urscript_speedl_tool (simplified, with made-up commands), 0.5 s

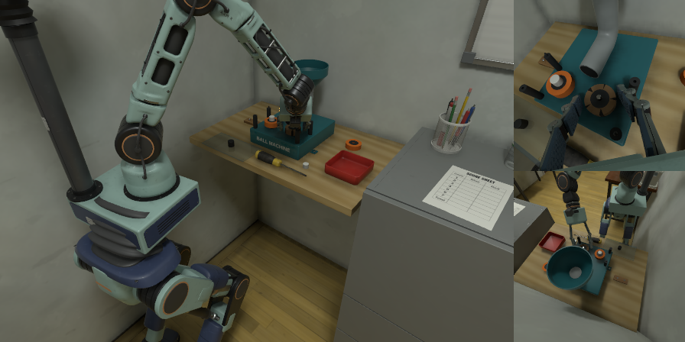R 113 528 1037, 4 73 69, 100 1 -7, 67. Base. Camera 1425, -1 57 82, 100 2 0

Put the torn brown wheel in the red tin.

speedl(in_tool([-0.001, 0.000, 0.001, -0.01, 0.00, 0.01]), a=5)
rq_move(205)
set_base([0.000, 0.000, 0.000])
